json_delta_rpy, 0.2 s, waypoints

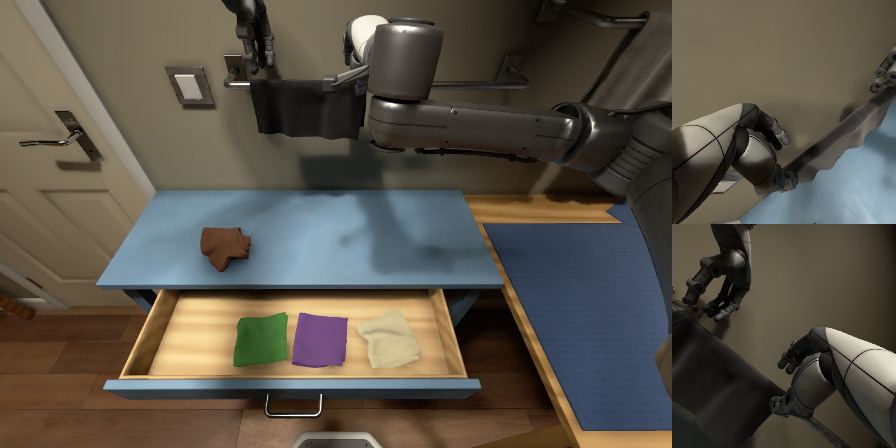R 711 -38 1212, 64 5 -77, 76 14 64, 44, tips 14 20 134, 25 81 136, 7 81 135, -11 82 132. L 744 148 1221, -15 -7 -99, -98 14 14, 43, tips 14 -22 134, 25 -81 135, 6 -81 135, -11 -81 131. Base. Head 0 47. Camera 136 0 1412, 68 0 -73, 0 -100 0

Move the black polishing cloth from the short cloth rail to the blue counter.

{"right": {"position": {"x": 7.9, "y": -0.6, "z": -9.4}, "grip": 0.41, "thumb": {"thumb_x": 0.0, "thumb_y": 0.7, "thumb_z": 0.0}, "index": {"index_x": 0.0, "index_y": -1.3, "index_z": 0.0}, "middle": {"middle_x": 0.0, "middle_y": -0.5, "middle_z": 0.0}, "ring": {"ring_x": 0.0, "ring_y": -0.6, "ring_z": 0.0}}, "left": {"position": {"x": -2.1, "y": -0.1, "z": -12.9}, "grip": 0.41, "thumb": {"thumb_x": 0.1, "thumb_y": 0.6, "thumb_z": 0.0}, "index": {"index_x": 0.2, "index_y": 0.3, "index_z": 0.0}, "middle": {"middle_x": 0.0, "middle_y": 0.2, "middle_z": -0.1}, "ring": {"ring_x": 0.0, "ring_y": 0.7, "ring_z": 0.0}}, "base": {"forward": 0.0, "left": 0.1, "turn_left": 0.0}, "head": {"pan": -0.1, "tilt": 0.0}}
